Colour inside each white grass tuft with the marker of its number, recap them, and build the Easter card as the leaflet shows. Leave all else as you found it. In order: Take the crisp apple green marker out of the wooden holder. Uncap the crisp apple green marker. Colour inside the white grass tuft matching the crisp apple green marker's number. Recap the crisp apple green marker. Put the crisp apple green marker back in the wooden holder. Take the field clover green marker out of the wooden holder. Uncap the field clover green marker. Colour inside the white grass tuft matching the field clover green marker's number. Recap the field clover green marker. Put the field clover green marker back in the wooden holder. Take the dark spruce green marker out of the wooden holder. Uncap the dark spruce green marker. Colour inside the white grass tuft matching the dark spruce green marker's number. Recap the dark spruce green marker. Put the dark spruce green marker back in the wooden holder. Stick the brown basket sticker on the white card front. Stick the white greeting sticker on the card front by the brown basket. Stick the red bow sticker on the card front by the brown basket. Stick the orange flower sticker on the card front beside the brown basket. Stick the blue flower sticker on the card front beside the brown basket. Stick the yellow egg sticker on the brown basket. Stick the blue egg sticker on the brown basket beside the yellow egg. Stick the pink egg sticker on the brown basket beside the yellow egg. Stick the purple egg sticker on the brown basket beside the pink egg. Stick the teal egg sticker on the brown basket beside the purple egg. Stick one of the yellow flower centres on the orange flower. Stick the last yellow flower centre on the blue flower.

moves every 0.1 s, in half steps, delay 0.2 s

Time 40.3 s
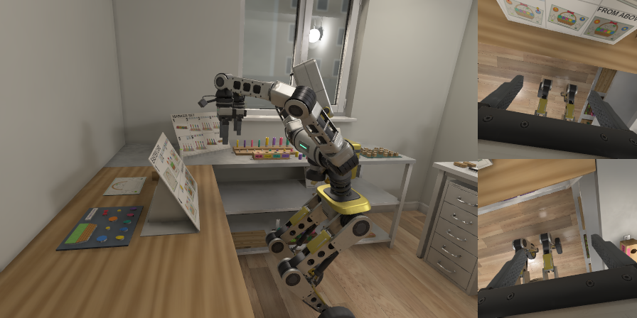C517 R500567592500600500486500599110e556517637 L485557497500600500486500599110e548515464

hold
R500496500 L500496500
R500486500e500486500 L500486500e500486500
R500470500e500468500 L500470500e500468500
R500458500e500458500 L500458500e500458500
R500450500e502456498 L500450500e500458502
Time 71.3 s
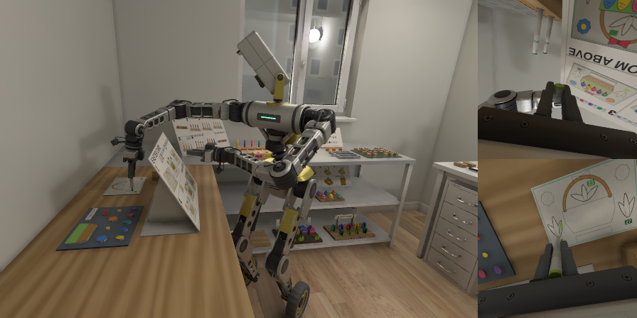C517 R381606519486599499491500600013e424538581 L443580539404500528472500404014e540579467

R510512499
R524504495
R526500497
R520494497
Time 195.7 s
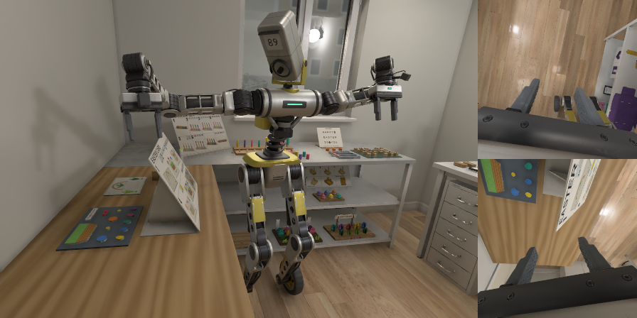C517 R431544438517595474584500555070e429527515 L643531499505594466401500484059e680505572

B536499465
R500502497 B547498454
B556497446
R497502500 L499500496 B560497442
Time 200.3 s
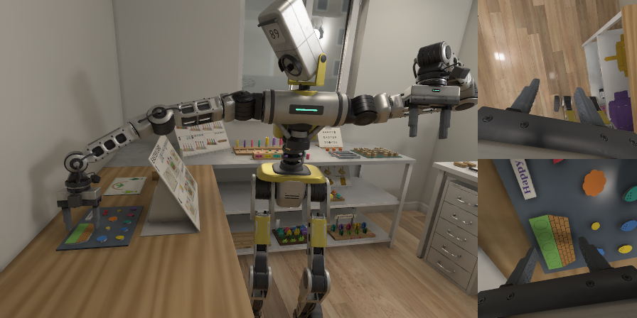C517 R376619434502599490599500515070e433537473 L622531415492594467402500522059e683505469

R501514498
R500508500
hold
R500502500500498500500
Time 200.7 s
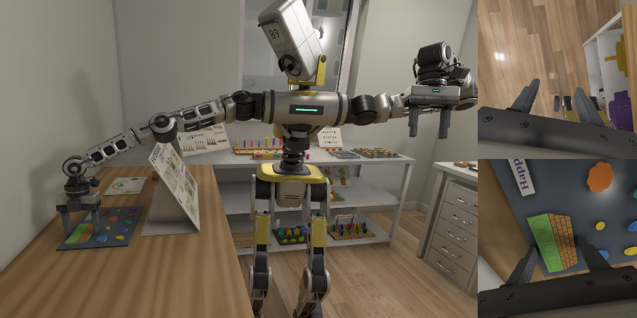C517 R376622433502599489599500515070e435541469 L622531415492594467402500522059e683505469

hold
R500500500500500500484
hold
hold
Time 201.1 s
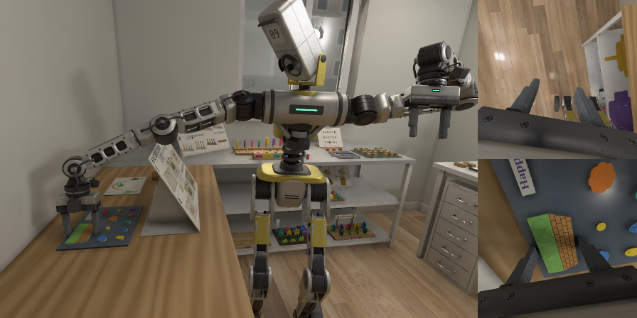C517 R376622433502599489599500516057e436542469 L622531415492594467402500522059e683505469

hold
R499500502500500500495
hold
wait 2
R500494500
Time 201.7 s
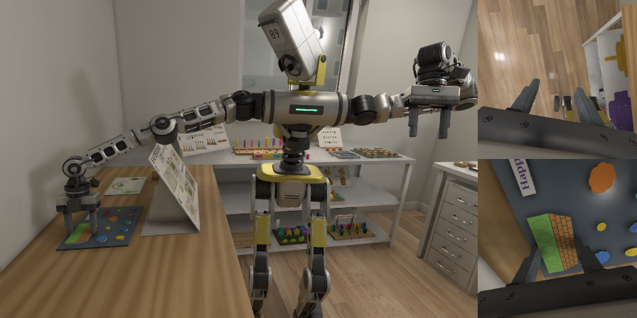C517 R376622433502599489599500516057e436542469 L622531415492594467402500522059e683505469

R500484500
R500470500
R500458500
R500444500
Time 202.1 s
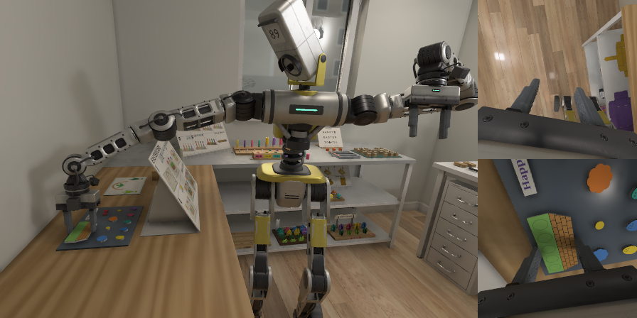C517 R376619433502599489599500516057e433537472 L622531414492594467402500522059e683505469

R502432501
R502428501
R500432500
R500446500
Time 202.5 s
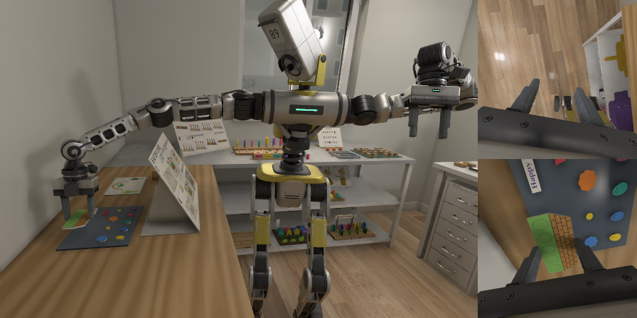C517 R376605434502599489599500515057e430527481 L622531415493594467402500522059e683505469

R500464500
R500484500
hold
R500500500
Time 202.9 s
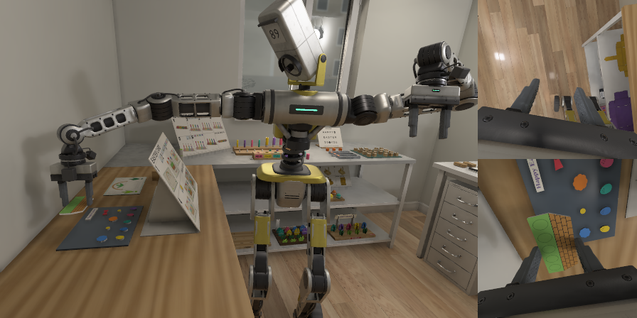C517 R376597434502599489599500515057e429525484 L622531415492594467402500522059e683505469

hold
B499500501
B496500508
B490500521
R501500498 B483499537
L502500504 B476499551
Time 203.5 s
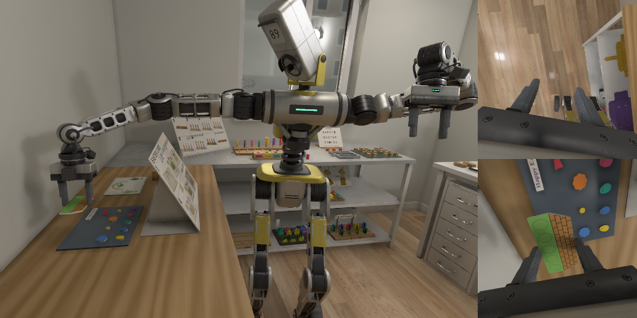C517 R377597432502599489599500517057e430525482 L623531416493594467402500520059e684505474

R501500498 B471499561
R503498499 B468498567
L502498501 B467498571
R498500499 B467498572
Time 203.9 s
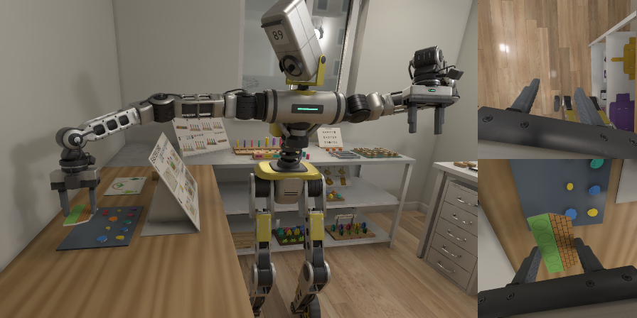C517 R391597414504599490595500533057e435525472 L636531439498594466400500504059e687505508

L500500500 B469498568
B472498560
R498502501 B477498550
B483499537
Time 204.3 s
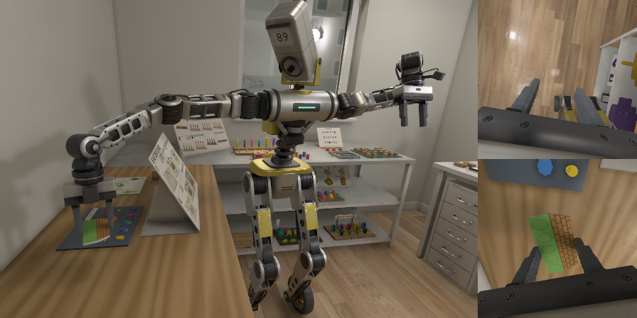C517 R413597395506599491586500552057e444525460 L648531471505594466401500483059e683505548

B490500522
R498500501 L499500496 B497500506
R497500502 B500500492
B501500478
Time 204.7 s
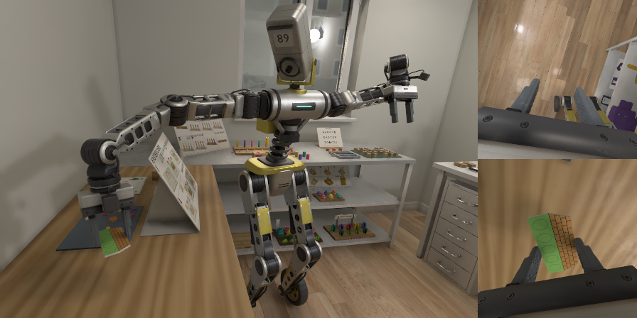C517 R424597388507599492580500560057e447525457 L650531486509594467404500474059e679505562

B500500464
R497500502 L499500498 B500500452
B500500442
B500500435
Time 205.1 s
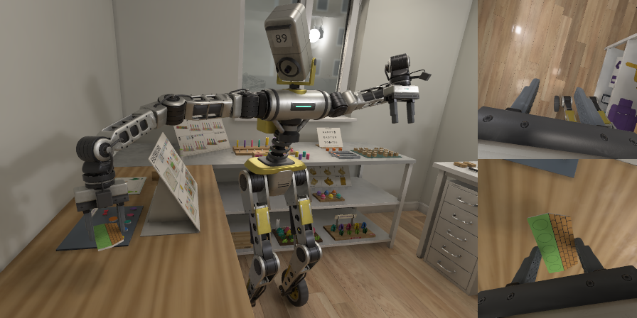C517 R412597399506599491585500553057e440525468 L646531478506594466402500481059e681505549

R499500501 B499500429
B499500426
B500500425
B500500428
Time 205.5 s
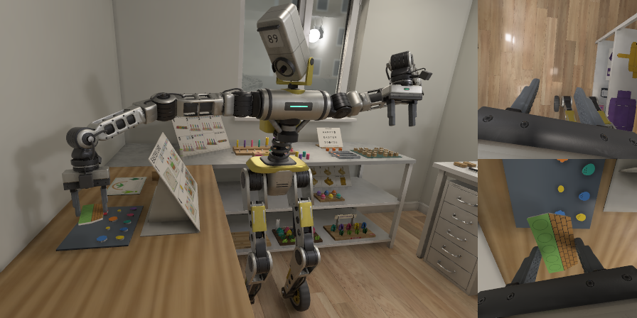C517 R387597430504599490594500535057e428525494 L632531460499594466400500502059e681505522

B500500433
B500500440
R500500500502500501500 B500500449
R501500498 B500500461
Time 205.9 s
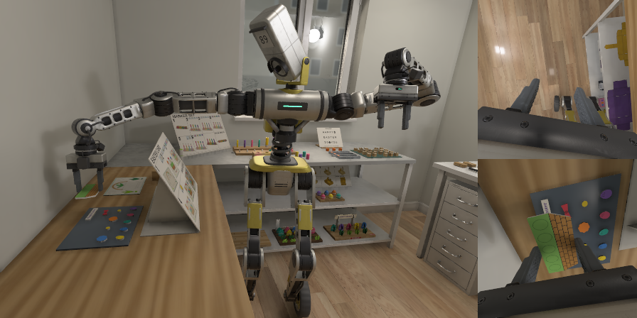C517 R369597468502599489599500514057e422525520 L614531445492594467403500523059e675505496

R502500496 B500500474
L502500501 B500500487
R502500496
L502500501
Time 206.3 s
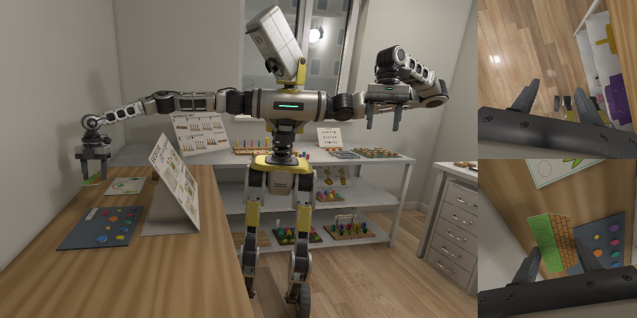C517 R362597487501599490600500504057e421525531 L604531439489594468406500533059e671505485

hold
hold
R498512510501500498500
R497526525501498496500
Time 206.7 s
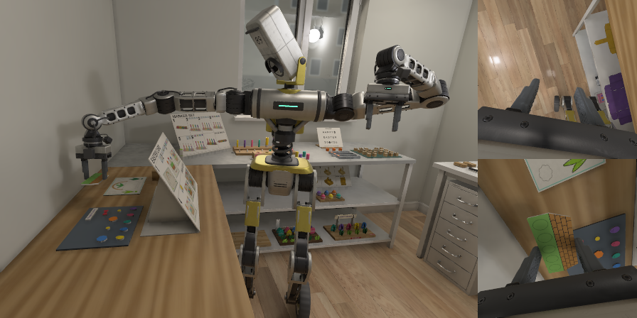C517 R363597487500599490600500504057e421525531 L604531439489594468406500533059e672505486

R497544546500496494500
R498556564501496492500
R502556581502494490500
R509546590500494489500
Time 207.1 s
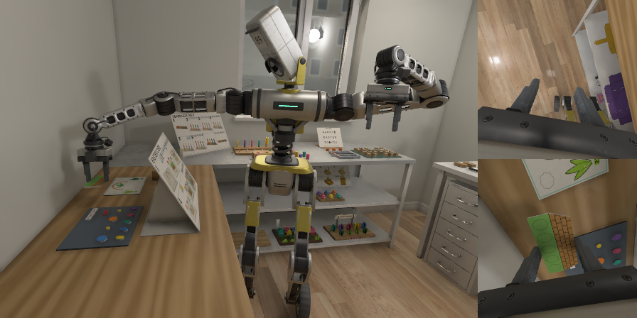C517 R362604494504599491600496506057e421528530 L604531439489594468406500533059e672505486

R519534598499494493500
R528522602500494496500
R535512600497492501500
R537508595497492507500
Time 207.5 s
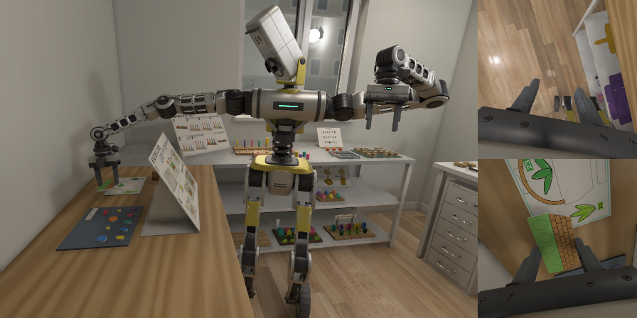C517 R365613514511599491599490510057e421527540 L604531439489594468406500533059e672505486

R536508583498492510500
R530512564499494513500e523468567
R519514538500496511500
R510512519
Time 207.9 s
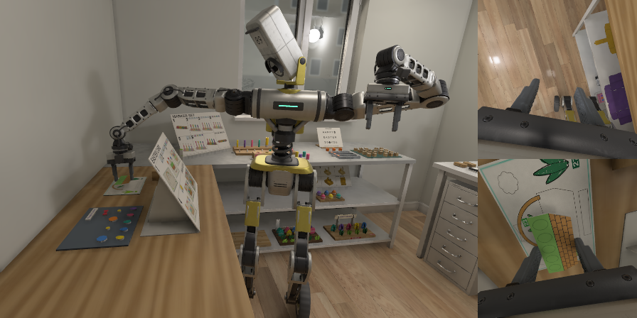C517 R373615533506599490599496516057e425517558 L604531439489594468406500533059e672505486

hold
R500502500500500500500
hold
R500500500
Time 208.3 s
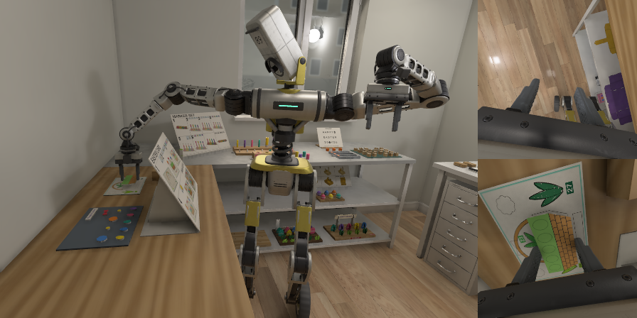C517 R375617537502599490599500517057e426517560 L604531439489594468406500533059e672505486

R500502500
R500506500
R500512500
R500520500
R500522500
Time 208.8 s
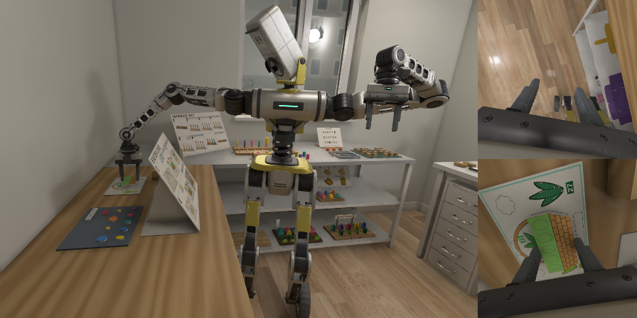C517 R375618537502599490599500517057e426517559 L604531439489594468406500533059e672505486

R499518497
R498512499
hold
R502502501500500500510
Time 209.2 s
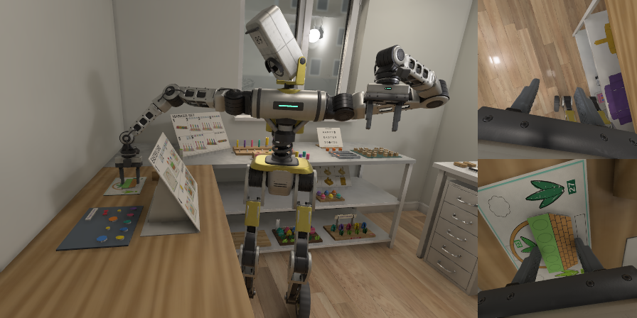C517 R374622537502599490599500517057e425519557 L604531439489594468406500533059e672505486

R502500501500500500508
R500500500
hold
R501498498
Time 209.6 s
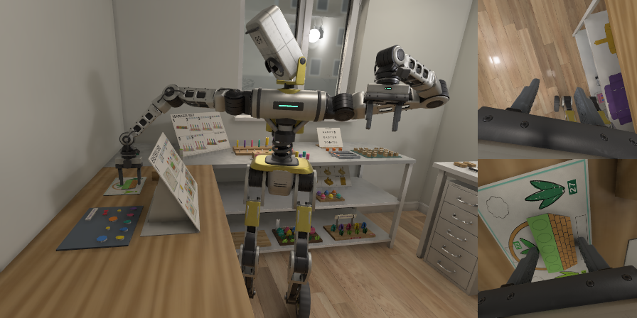C517 R375623537502599490599500517065e425519557 L604531439489594468406500533059e672505486

R502484494
R502474490
R501478492
hold
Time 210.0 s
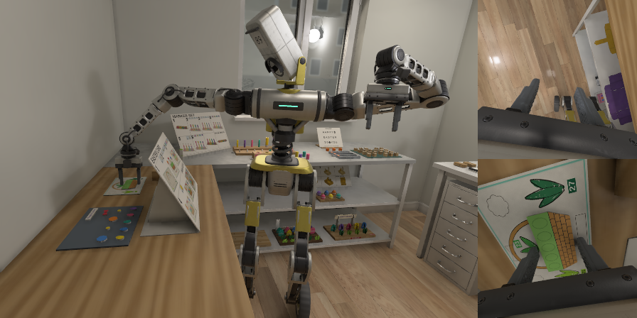C517 R375621536502599490599500517065e425518558 L604531439489594468406500533059e672505486

R500498500
hold
R500500500500500500460
R500500500500500500460
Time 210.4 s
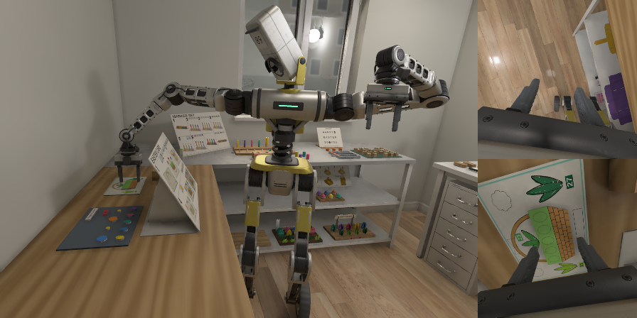C517 R375619535502599490599500517065e426517559 L604531439489594468406500533059e672505486

R500500500500500500479
hold
R500506500
R500516500
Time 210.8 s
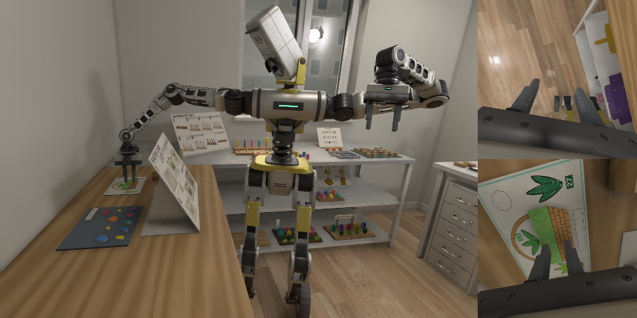C517 R375619535502599490599500517024e426517559 L604531439489594468406500533059e672505486

R499520497
R498516499
R499510502
R502508501
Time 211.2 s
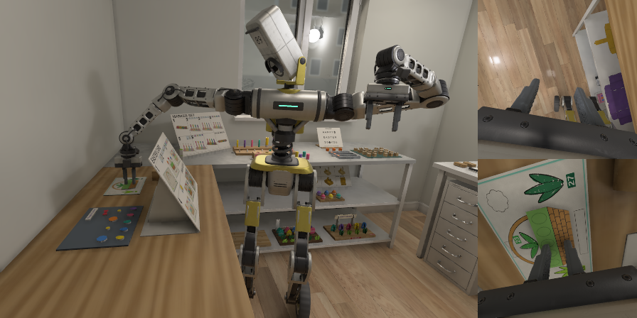C517 R375622535502599490599500517024e425519556 L604531439489594468406500533059e672505486

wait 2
R502502501
R502494501
R502488501
R499486502
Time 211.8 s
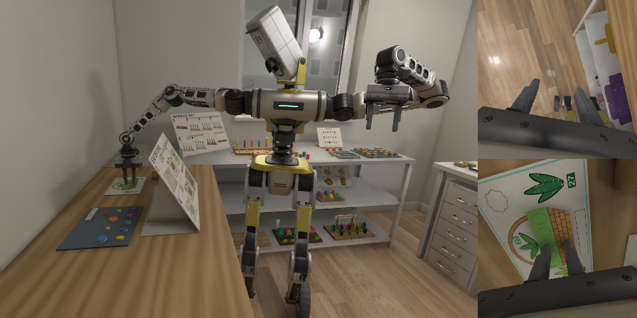C517 R375622535502599490599500517024e425519557 L604531439489594468406500533059e672505486

R500484500
R500482500
R500484500
R500488500
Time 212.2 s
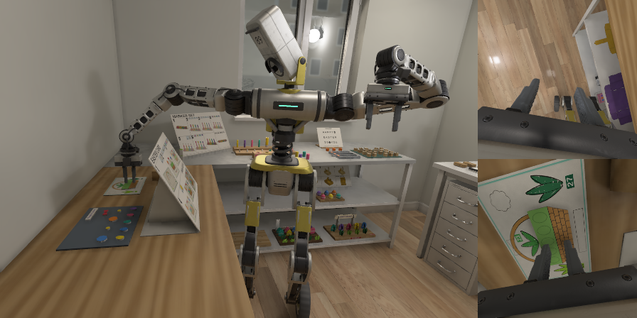C517 R375619535502599490599500517024e426517559 L604531439489594468406500533059e672505486

R500494500
hold
hold
hold
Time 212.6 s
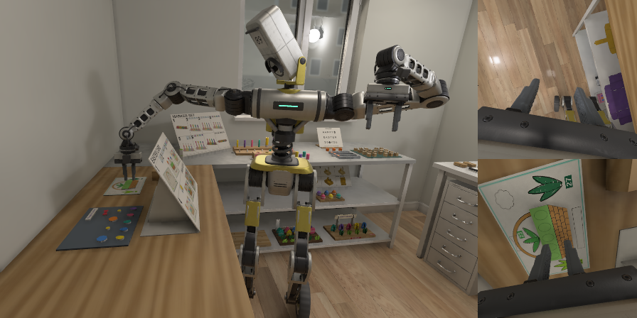C517 R375616535502599490599500517024e426516560 L604531439489594468406500533059e672505486

Re506508513
Re507516520
Re509516521
Re508516518
Re508518518
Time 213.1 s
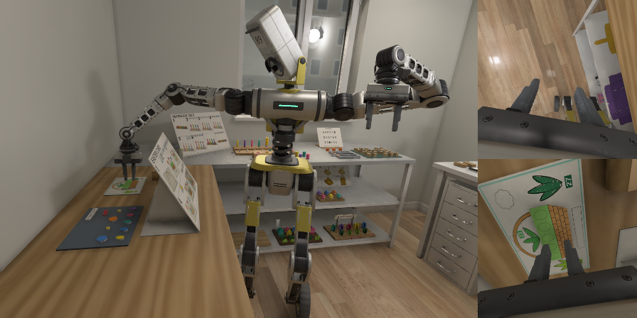C517 R375616535502599490599500517024e427518563 L604531439489594468406500533059e672505486

Re509520521
Re511522522
Re513530522 Le500500500
Re517542528
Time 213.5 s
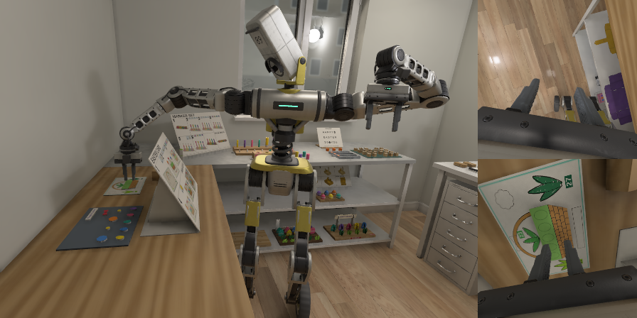C517 R375616535502599490599500517024e428521565 L604531439489594468406500533059e672505486

Re513538520
hold
hold
hold
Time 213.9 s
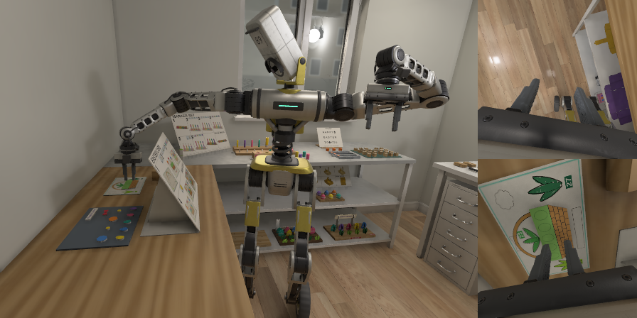C517 R375617535502599490599500517024e431528570 L604531439489594468406500533059e672505486

R496494488499494502500
R493486474501488503511
R490474455503478503500e490498481
R487466441504470506540
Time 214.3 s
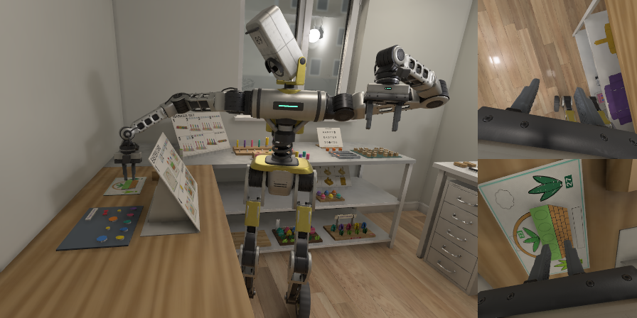C517 R374616534502599490598501520026e430528568 L604531439489594468406500533059e672505486

R485464431506466507540
R485466425506464507531
R484470422504462506500
R485474425504462506500
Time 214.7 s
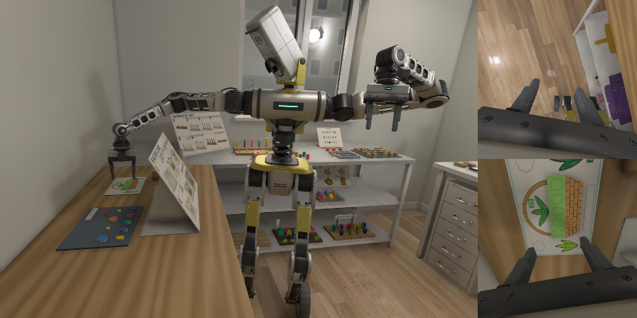C517 R372609521499600494591503541089e426526561 L604531439489594468406500533059e672505486

R485478425504464506500
R487482426506464507500
R489488426505462509500
R490494429503462508500
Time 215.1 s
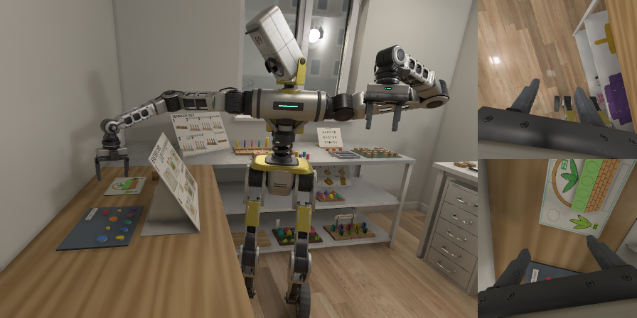C517 R368603504496600496576505565095e423525548 L604531439489594468406500533059e672505486

R491498432504464506500
R492502434504464506500
R493508437506464507500
R496512440506464507500e502498436
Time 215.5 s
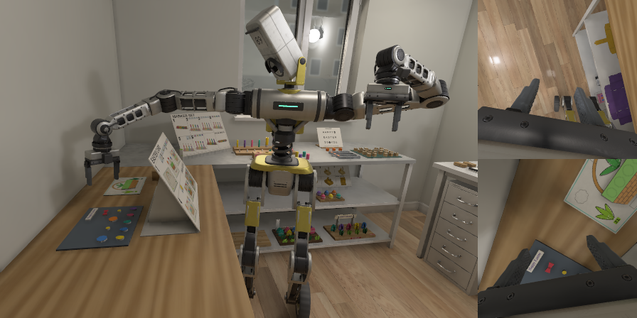C517 R366602489492600498554506584095e421524534 L604531439489594468406500533059e672505486

R499516444504462506500
R499518450503462508500
R501526455503464508500
R504528458503464508500
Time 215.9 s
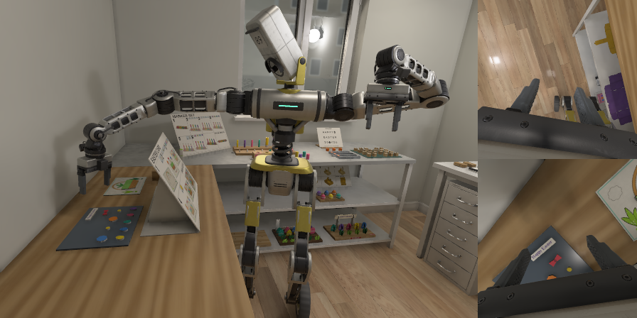C517 R365605476488599499528504596095e422525521 L604531439489594468406500533059e672505486

R505530465505464509500
R506530470505464509500
R507532477503468508500
R507532483502476505500
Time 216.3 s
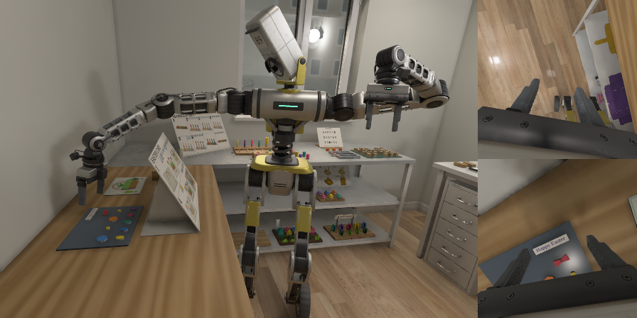C517 R366611468482598498501502600095e424528514 L604531439489594468406500533059e672505486

R504526489501484503500
R502518494
R501508498499498502500
R500502500
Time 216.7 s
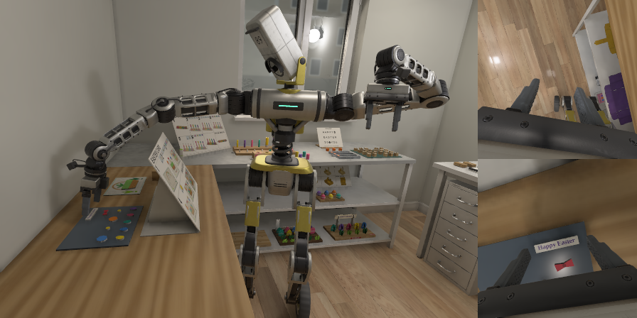C517 R367617465479598497485500599095e425531511 L604531439489594468406500533059e672505486

R499500502500500500500
hold
hold
R499504497
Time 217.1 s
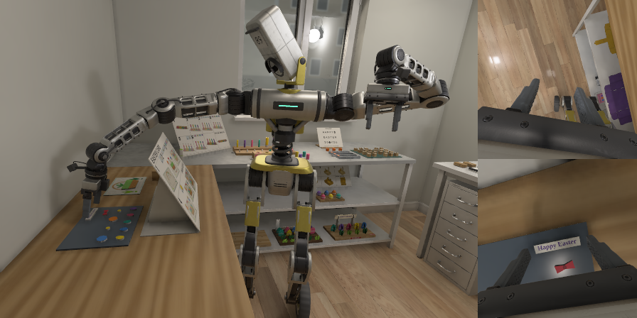C517 R367618465479598497484500599095e425531512 L604531439489594468406500533059e672505486

R499510497
R499516497
R498516499
R501514498
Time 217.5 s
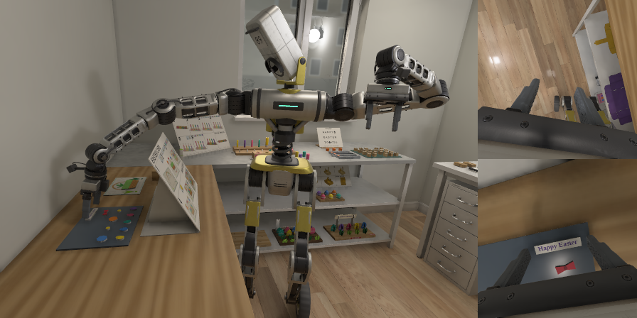C517 R367619464479598497484500599095e425533510 L604531439489594468406500533059e672505486

R499508497
hold
hold
hold
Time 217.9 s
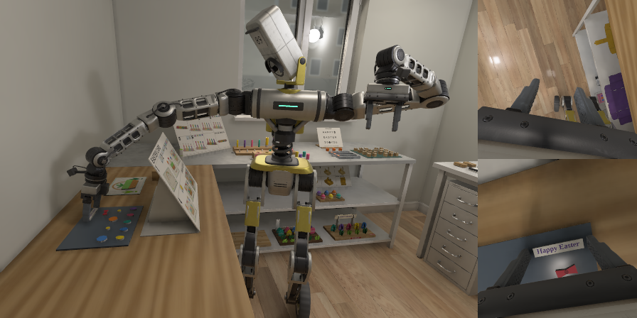C517 R367622464479598497484500599095e426535508 L604531439489594468406500533059e672505486

R500500500500500500484
hold
hold
hold
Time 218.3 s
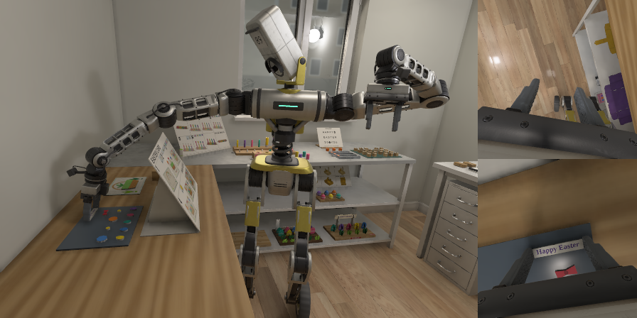C517 R367622464479598497484500599083e426535508 L604531439489594468406500533059e672505486

R500500500500500500495
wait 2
R501492503
R500482506501500498500
R500476522502500494500
R501476541504500491500
R500484569506500485500
